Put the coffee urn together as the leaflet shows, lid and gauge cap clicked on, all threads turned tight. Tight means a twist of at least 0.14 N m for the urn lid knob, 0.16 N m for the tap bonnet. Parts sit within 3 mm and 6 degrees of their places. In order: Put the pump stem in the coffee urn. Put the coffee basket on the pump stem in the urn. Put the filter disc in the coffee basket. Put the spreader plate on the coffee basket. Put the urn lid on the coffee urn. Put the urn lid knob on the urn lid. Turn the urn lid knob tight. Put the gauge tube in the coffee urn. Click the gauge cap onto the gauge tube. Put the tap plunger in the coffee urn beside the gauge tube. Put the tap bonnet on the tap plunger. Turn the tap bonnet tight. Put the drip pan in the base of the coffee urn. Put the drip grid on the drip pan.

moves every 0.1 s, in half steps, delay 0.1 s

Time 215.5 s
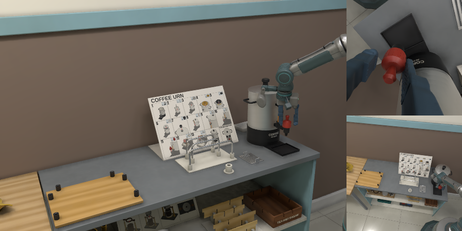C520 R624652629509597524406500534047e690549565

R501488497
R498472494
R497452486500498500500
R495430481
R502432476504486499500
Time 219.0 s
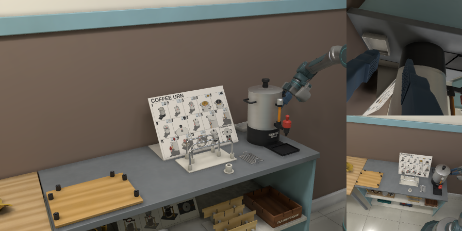C520 R631657691437574476535499406044e695573618

R424554528499470504500
R435548525500474504500
R448536520500480504500
R464522513500486504500
R477512506501492503500
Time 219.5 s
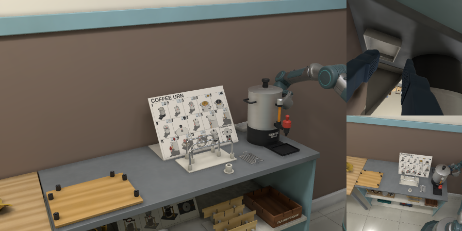C520 R613670699443571458558499419044e680603638

R492504502
hold
hold
hold
R500500497500500500482
R493506493
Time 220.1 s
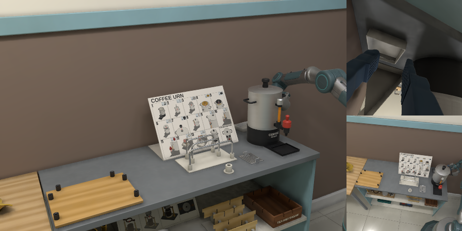C520 R611671699443571458559500419044e680605639

R484514488
R479520485
R477526481
R477526481
R478524482
